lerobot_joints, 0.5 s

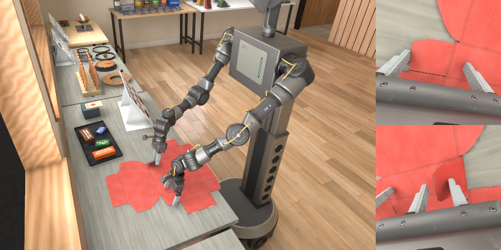R joints 33 -5 -16 49 -21 -62 42, 632 -73 56, 27 18 -95, -6 -98 -21, 42. L joints 46 3 -44 26 -35 -41 62, 645 156 17, 25 -5 -97, -4 -100 4, 110. Torso joints 923. Base. Camera 1020 1046 1125, -38 -73 -57, -89 45 3
{"right_j1.pos": 32.8, "right_j2.pos": -5.3, "right_j3.pos": -15.8, "right_j4.pos": 48.8, "right_j5.pos": -21.4, "right_j6.pos": -61.8, "right_j7.pos": 42.3, "right_grip.pos": 38, "left_j1.pos": 46.2, "left_j2.pos": 2.6, "left_j3.pos": -43.8, "left_j4.pos": 26.2, "left_j5.pos": -34.6, "left_j6.pos": -41.1, "left_j7.pos": 62.0, "left_grip.pos": 100, "t1.pos": 923.4, "forward.pos": 0.0, "left.pos": 0.0, "turn_left.pos": 0.0}

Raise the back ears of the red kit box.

{"right_j1.pos": 35.4, "right_j2.pos": -6.3, "right_j3.pos": -12.8, "right_j4.pos": 36.0, "right_j5.pos": -21.0, "right_j6.pos": -50.1, "right_j7.pos": 38.6, "right_grip.pos": 38, "left_j1.pos": 46.6, "left_j2.pos": 1.6, "left_j3.pos": -43.1, "left_j4.pos": 23.7, "left_j5.pos": -34.1, "left_j6.pos": -39.0, "left_j7.pos": 60.4, "left_grip.pos": 100, "t1.pos": 923.3, "forward.pos": 0.0, "left.pos": 0.0, "turn_left.pos": 0.0}
